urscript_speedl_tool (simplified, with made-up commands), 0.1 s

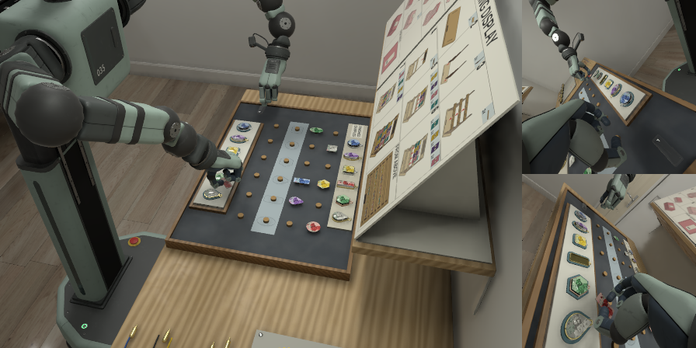R -97 747 835, 1 100 0, 85 0 53, 5, tips 15 27 90, 15 52 91, 5 38 55, -8 35 49. L 0 724 1140, 0 100 0, 29 0 96, 12, tips 15 -22 91, 14 -57 92, 5 -37 62, -8 -34 55. Base. Camera 805, -2 65 76, 100 3 0

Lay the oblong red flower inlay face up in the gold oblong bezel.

right: speedl(in_tool([0.138, 0.111, 0.001, 0.00, 0.00, -1.40]), a=5)
right: rq_move(255)
right: set_thumb([0.000, 0.000, 0.000])
right: set_index([0.000, 0.000, 0.000])
right: set_middle([0.000, 0.000, 0.000])
right: set_ring([0.000, 0.000, 0.000])
left: speedl(in_tool([0.000, 0.000, 0.000, 0.00, 0.00, 0.00]), a=5)
left: rq_move(215)
left: set_thumb([0.000, 0.000, 0.000])
left: set_index([0.000, 0.000, 0.000])
left: set_middle([0.000, 0.000, 0.000])
left: set_ring([0.000, 0.000, 0.000])
set_base([0.000, 0.000, 0.00])
